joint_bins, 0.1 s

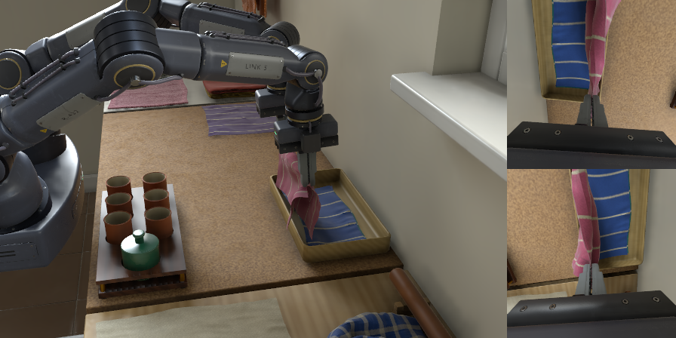R joints 9 53 24 59 -41 73 -72, 633 -220 155, 7 0 -100, 100 0 7, 2. L joints -20 71 16 39 -36 80 -55, 633 -41 155, 7 0 -100, -100 0 -7, 2. Torso joints 523. Base. Camera 358 -1169 676, 16 88 -45, 98 -18 -1

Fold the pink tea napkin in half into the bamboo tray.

128 129 128 128 127 126 128 11 128 130 128 127 128 127 128 10 128 128 128 128
